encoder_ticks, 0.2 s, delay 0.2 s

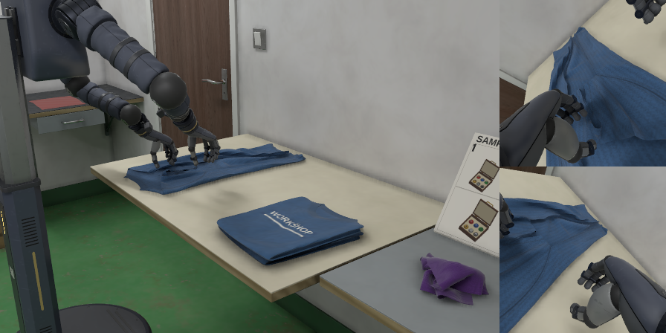R joints 31 53 -76 111 9 -50 66, 436 -195 911, 0 0 -100, 97 24 0, 34, tips 15 23 124, 21 71 125, 4 71 125, -13 72 122, -27 73 109. L joints 28 21 -84 95 -8 -72 85, 401 10 854, 1 0 -100, -100 5 -1, 42, tips 15 -18 124, 21 -75 125, 4 -75 125, -13 -76 122, -28 -77 110. Torso joints 900. Base. Camera -461 -1734 1489, 55 77 -32, 81 -59 -2
2403,2656,1182,3307,2153,1483,2794,34,15,23,124,21,71,125,4,71,125,-13,72,122,-27,73,109,2366,2283,1091,3132,1960,1228,3010,42,15,-18,124,21,-75,125,4,-75,125,-13,-76,122,-28,-77,110,900,0,0,2048

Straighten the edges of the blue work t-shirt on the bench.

2402,2689,1183,3310,2169,1515,2778,34,15,23,124,21,71,125,4,71,125,-13,72,122,-27,73,109,2349,2264,1093,3081,1938,1250,3032,42,15,-18,124,21,-75,125,4,-75,125,-13,-76,122,-28,-78,110,900,0,0,2048
